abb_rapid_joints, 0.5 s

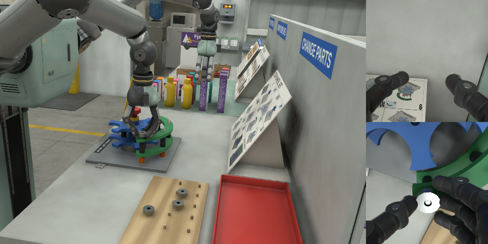R joints 122 26 -111 118 -71 22 155, 447 -96 118, 0 0 -100, 90 44 0, 23, tips 0 -20 144, 23 15 145, 0 21 147, -23 14 145. L joints 137 32 -139 83 -75 40 39, 588 327 215, 0 -1 -100, 0 100 -1, 41, tips 0 30 145, 23 -102 129, 0 -28 146, -23 -100 131. Torso joints 672. Base. Camera 704 -1021 495, -13 93 -34, 98 16 6
T_ROB_R: MoveAbsJ [122.0,26.2,-111.5,118.3,-70.5,21.8,154.6], vmax, fine, tool0;
T_ROB_R: g_MoveTo 22.5;
T_ROB_R: Set_thumb [0.0,-19.6,144.5];
T_ROB_R: Set_index [23.0,15.3,145.4];
T_ROB_R: Set_middle [0.0,20.6,146.8];
T_ROB_R: Set_ring [-23.0,14.0,145.2];
T_ROB_L: MoveAbsJ [136.5,32.5,-139.1,82.6,-75.4,40.2,38.7], vmax, fine, tool0;
T_ROB_L: g_MoveTo 40.6;
T_ROB_L: Set_thumb [0.0,30.2,144.9];
T_ROB_L: Set_index [23.0,-102.1,129.4];
T_ROB_L: Set_middle [0.0,-28.1,146.4];
T_ROB_L: Set_ring [-23.0,-100.5,131.1];
Set_torso [672.0];
Set_base [0.0,0.0,0.0];

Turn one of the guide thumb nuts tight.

T_ROB_R: MoveAbsJ [121.9,26.4,-111.3,118.4,-70.6,21.7,156.0], vmax, fine, tool0;
T_ROB_R: g_MoveTo 29.8;
T_ROB_R: Set_thumb [0.0,-24.2,144.7];
T_ROB_R: Set_index [23.0,21.0,146.4];
T_ROB_R: Set_middle [0.0,24.6,146.9];
T_ROB_R: Set_ring [-23.0,19.9,146.1];
T_ROB_L: g_MoveTo 41.3;
T_ROB_L: Set_thumb [0.0,30.4,145.2];
T_ROB_L: Set_index [23.0,-101.5,129.7];
T_ROB_L: Set_middle [0.0,-28.4,146.3];
T_ROB_L: Set_ring [-23.0,-103.6,128.0];
Set_base [0.1,0.0,0.0];
